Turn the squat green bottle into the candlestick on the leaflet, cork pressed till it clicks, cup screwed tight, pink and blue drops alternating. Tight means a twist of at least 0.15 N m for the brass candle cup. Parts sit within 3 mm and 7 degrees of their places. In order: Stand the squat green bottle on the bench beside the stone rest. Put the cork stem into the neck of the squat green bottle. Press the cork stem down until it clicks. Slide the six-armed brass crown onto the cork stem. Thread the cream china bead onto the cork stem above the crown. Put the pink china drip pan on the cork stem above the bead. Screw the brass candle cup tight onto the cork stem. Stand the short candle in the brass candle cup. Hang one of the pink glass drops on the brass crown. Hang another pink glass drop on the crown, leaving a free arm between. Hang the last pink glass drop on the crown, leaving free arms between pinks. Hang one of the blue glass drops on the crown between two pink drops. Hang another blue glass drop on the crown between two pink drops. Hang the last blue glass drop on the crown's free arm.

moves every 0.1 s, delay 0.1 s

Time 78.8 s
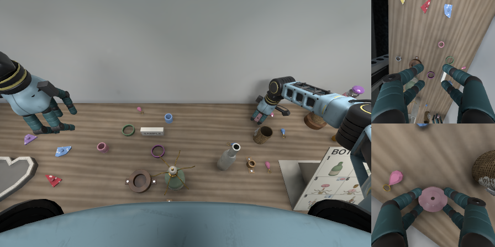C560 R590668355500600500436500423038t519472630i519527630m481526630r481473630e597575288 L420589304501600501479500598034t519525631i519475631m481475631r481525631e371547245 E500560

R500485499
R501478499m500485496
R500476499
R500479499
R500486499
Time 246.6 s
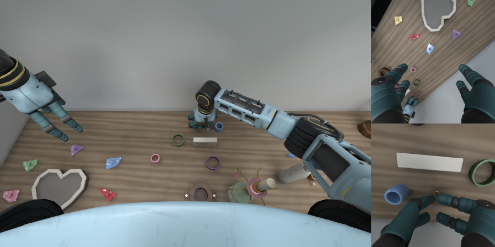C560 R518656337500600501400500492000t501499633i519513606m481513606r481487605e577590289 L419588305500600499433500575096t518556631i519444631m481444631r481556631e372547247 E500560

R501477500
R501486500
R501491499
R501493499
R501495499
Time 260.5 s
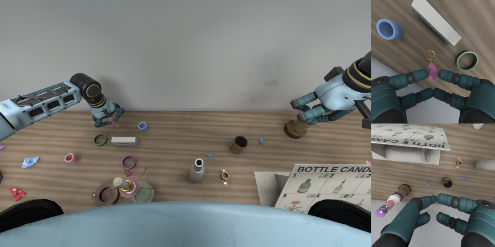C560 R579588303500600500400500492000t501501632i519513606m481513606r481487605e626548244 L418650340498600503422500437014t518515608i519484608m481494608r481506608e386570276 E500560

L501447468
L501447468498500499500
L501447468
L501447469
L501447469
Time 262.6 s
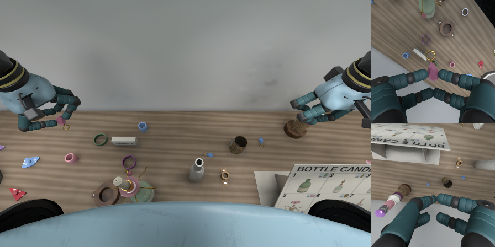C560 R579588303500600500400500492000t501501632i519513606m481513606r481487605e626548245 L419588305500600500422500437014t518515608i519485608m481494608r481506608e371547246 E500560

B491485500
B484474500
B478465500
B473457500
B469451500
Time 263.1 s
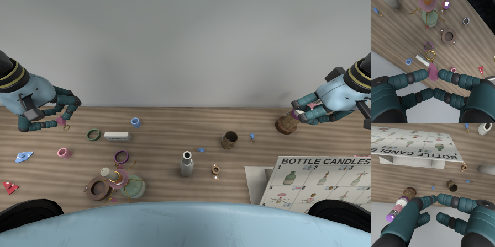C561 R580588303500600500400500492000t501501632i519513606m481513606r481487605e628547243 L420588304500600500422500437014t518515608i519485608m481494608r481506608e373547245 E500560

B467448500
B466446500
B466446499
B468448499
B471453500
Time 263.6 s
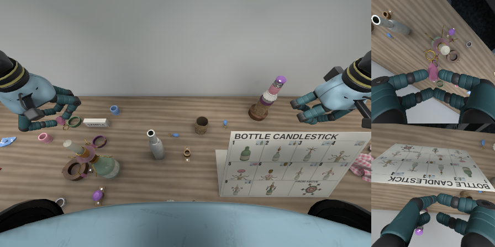C560 R579588303500600500400500492000t501501632i519513606m481513606r481487605e623548247 L419588305500600500422500437014t518515608i519485608m481494608r481506608e368547248 E500560

B475459500
B479467500
B485477500
B492488500
hold
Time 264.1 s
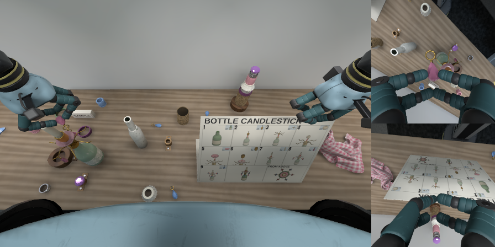C560 R578588304500600500400500492000t501501632i519513606m481513606r481487605e624548247 L418587305500600501422500437014t518515608i519485608m481494608r481506608e369547247 E500560

hold
hold
hold
hold
hold
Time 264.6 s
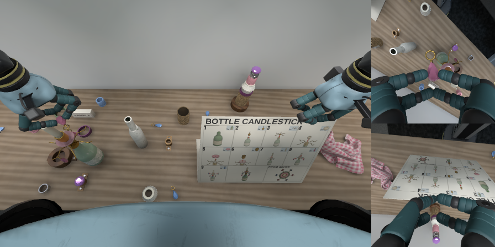C561 R579588303500600500400500492000t501501632i519513606m481513606r481487605e627548245 L419588304500600500422500437014t518515608i519485608m481494608r481506608e372547246 E500560

hold
hold
hold
hold
hold
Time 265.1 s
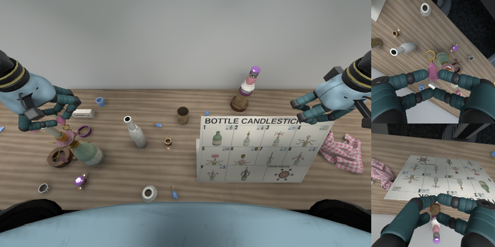C560 R579588303500600500400500492000t501501632i519513606m481513606r481487605e626548245 L419588305500600500422500437014t518515608i519485608m481494608r481506608e372547246 E500560

L501503499497507501500
L502508499493515501500
L503513500490522502500
L503515501488527502500
L504516500487529503500
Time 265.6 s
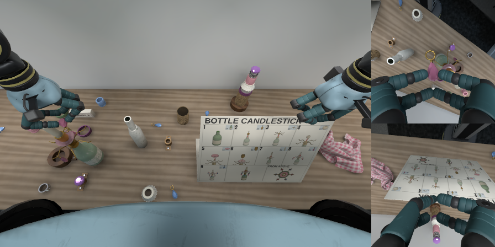C560 R579588303500600500400500492000t501501632i519513606m481513606r481487605e626548245 L420590305498600493414495450014t518515608i519485608m481494608r481506608e372549251 E500560

L504517500486530503500
L505517499486530504500
L505517499486530504500
L505516499487530505500e512508528
L505516500487529505500e512497528
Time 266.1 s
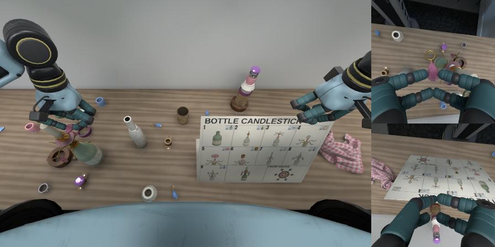C560 R579588303500600500400500492000t501501632i519513606m481513606r481487605e626548245 L421599304484595474401484501014t518515608i519485608m481494608r481506608e376555263 E500560

L504516500487529506500e513491528
L504516499487529507500e514488528
L504515499486529507500e517489529
L504516499486529508500e518489529
L504516499486529508500e521491529
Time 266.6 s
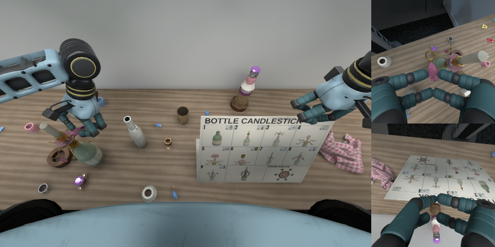C560 R579588303500600500400500492000t501501632i519513606m481513606r481487605e626548245 L423605304463587467413480544014t518515608i519485608m481494608r481506608e382552276 E500560

L504516498487528509500e523493529
L505516498487528509500e524494528
Re500499500 L505516498487528510500e527494527
L504516498487528511500e530494527
L504516498487527512500e532496526
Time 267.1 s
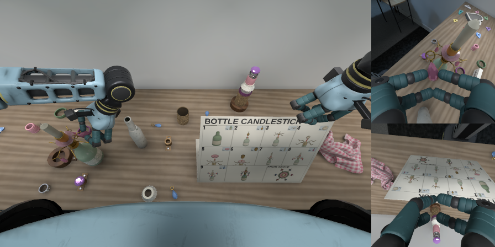C560 R579588303500600500400500492000t501501632i519513606m481513606r481487605e626548245 L424614304435571473448484584014t518515608i519485608m481494608r481506608e393549289 E500560

L504516498487527512500e536500525
L504516498487527513500e539502524
L504516498487526514500e540504522
L504517497487526515500e543505522
L503519497488525516500e546510518
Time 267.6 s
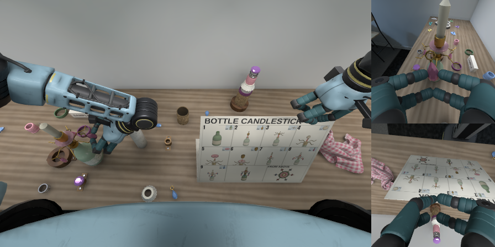C560 R579588303500600500400500492000t501501632i519513606m481513606r481487605e626548245 L426620304414551493490497599014t518515608i519485608m481494608r481506608e409548300 E500560

L502523497488524516500e543516514
L498530497491520513500e535525508
L493535498494514509500e524528503
L488530498497508504500e511521500
L485520499e501510499
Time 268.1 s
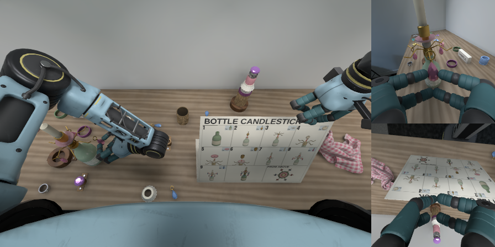C560 R579588303500600500400500492000t501501632i519513606m481513606r481487605e626548244 L425632304406532514518512598014t518515608i519485608m481494608r481506608e426557305 E500560

L489509499
L494503499
L498500499500500500500
hold
hold
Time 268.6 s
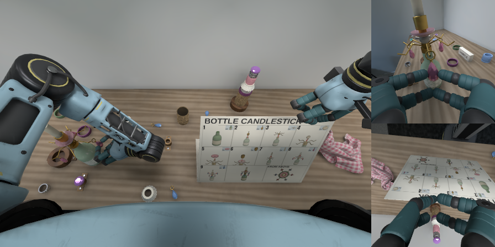C560 R579588303500600500400500492000t501501632i519513606m481513606r481487605e626548245 L421636304406531516521514597014t518515608i519485608m481494608r481506608e426559305 E500560

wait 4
L499500499
hold
hold
L493503499501500500500
L488506499502499501500
L485508499
L485509499
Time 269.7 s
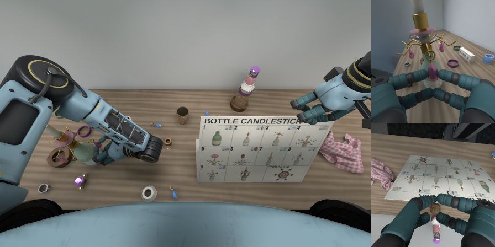C560 R579588303500600500400500492000t501501632i519513606m481513606r481487605e626548245 L419638304406530516520513597014t518515608i519485608m481494608r481506608e426560305 E500560

L486510499e492507497
L489509498e491509496
L494506498
Lt500498500i500503499
L499501499t500499500i500501500m500501500r500499500
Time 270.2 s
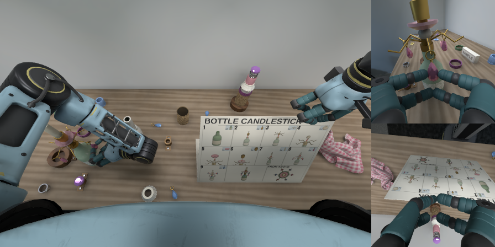C560 R579588303500600500400500492000t501501632i519513606m481513606r481487605e626548245 L415641304406530515520513597014t518515608i519485608m481494608r481506608e423563304 E500560

Lt500501500i500499500m500499500r500501500
Lt500503500i500497500m500497500r500503500
Lt500505499i500495499m500495499r500505499
Lt500509500i500491500m500486500r500514500
Lt500504500i500495500
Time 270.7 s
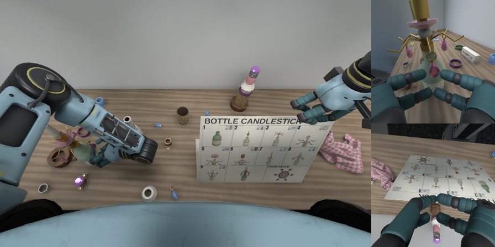C560 R579588303500600500400500492000t501501632i519513606m481513606r481487605e626548245 L414642304406530515520513597020t518518609i519482608m481491608r481509608e422563303 E500560

Li500498501
hold
Lm500498500
hold
hold
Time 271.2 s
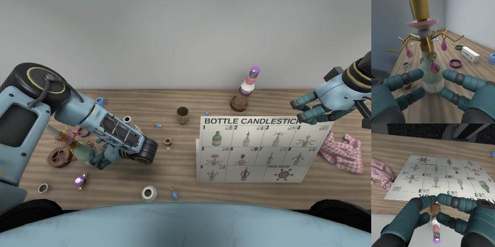C560 R579588303500600500400500492000t501501632i519513606m481513606r481487605e626548245 L414642304406530515520513597028t518522609i519477609m481479609r481521609e422563304 E500560

hold
hold
hold
hold
hold
